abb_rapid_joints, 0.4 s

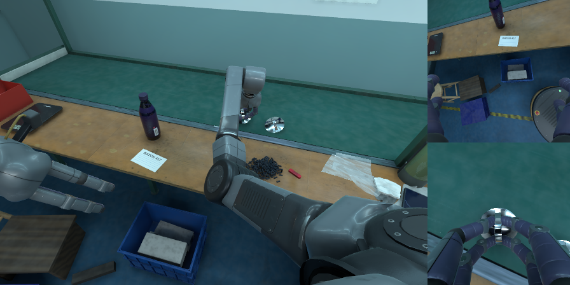R joints 51 -7 42 66 -31 -77 75, 781 -541 48, 41 -18 -89, -36 -93 3, 4, tips 22 -13 175, 22 11 174, -22 11 175, -22 -12 175. L joints 98 70 -82 131 -100 78 -77, 520 130 279, 50 -15 -85, -68 -68 -28, 151, tips 23 115 156, 22 -116 159, -22 -117 158, -22 117 158. Torso joints 565. Camera 123 -38 638, 64 -34 -69, -47 -88 0
T_ROB_R: MoveAbsJ [51.0,-7.2,42.3,66.4,-31.5,-77.0,75.4], vmax, fine, tool0;
T_ROB_R: g_MoveTo 4.1;
T_ROB_R: Set_thumb [22.0,-12.5,175.0];
T_ROB_R: Set_index [22.1,10.8,174.2];
T_ROB_R: Set_middle [-22.1,11.1,174.7];
T_ROB_R: Set_ring [-22.1,-11.7,174.7];
T_ROB_L: MoveAbsJ [98.3,70.1,-81.7,130.8,-99.6,78.1,-76.7], vmax, fine, tool0;
T_ROB_L: g_MoveTo 151.3;
T_ROB_L: Set_thumb [22.6,114.8,155.9];
T_ROB_L: Set_index [22.1,-115.9,158.6];
T_ROB_L: Set_middle [-22.1,-116.6,158.3];
T_ROB_L: Set_ring [-22.1,116.5,158.3];
Set_torso [565.2];

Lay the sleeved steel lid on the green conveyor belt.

T_ROB_R: MoveAbsJ [50.5,-7.1,42.5,66.2,-31.2,-76.3,75.4], vmax, fine, tool0;
T_ROB_R: g_MoveTo 0.0;
T_ROB_R: Set_thumb [21.8,-6.6,172.3];
T_ROB_R: Set_index [22.1,2.4,170.7];
T_ROB_R: Set_middle [-23.1,3.5,172.3];
T_ROB_R: Set_ring [-22.1,-2.5,170.3];
T_ROB_L: Set_thumb [22.7,114.8,155.8];
T_ROB_L: Set_index [22.1,-116.5,158.1];
T_ROB_L: Set_middle [-22.1,-116.7,158.3];
T_ROB_L: Set_ring [-22.1,117.1,157.5];
